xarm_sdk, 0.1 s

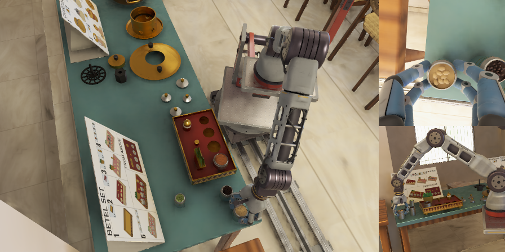R 957 -86 46, 16 -21 -97, -81 -59 0, 38, tips 18 -27 146, 18 27 146, -18 26 146, -18 -25 146. Base. Camera 1305 -248 1105, -53 -6 -84, -17 99 3
arm.set_servo_cartesian([957.0, -86.3, 46.3, -179.7, -15.2, -53.9])
arm.set_gripper_position(254)
arm.move_thumb(18.5, -26.6, 146.2)
arm.move_index(18.4, 27.1, 146.3)
arm.move_middle(-18.4, 25.5, 145.9)
arm.move_ring(-18.4, -24.7, 146.1)
base.move(0.0, 0.0, 0.0)

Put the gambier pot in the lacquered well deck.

arm.set_servo_cartesian([955.0, -86.3, 60.3, -179.7, -15.2, -53.9])
arm.set_gripper_position(156)
arm.move_thumb(18.3, -18.7, 144.2)
arm.move_index(18.4, 14.1, 142.3)
arm.move_middle(-18.4, 14.5, 142.9)
arm.move_ring(-18.4, -12.7, 143.1)
base.move(0.2, 0.0, 0.0)
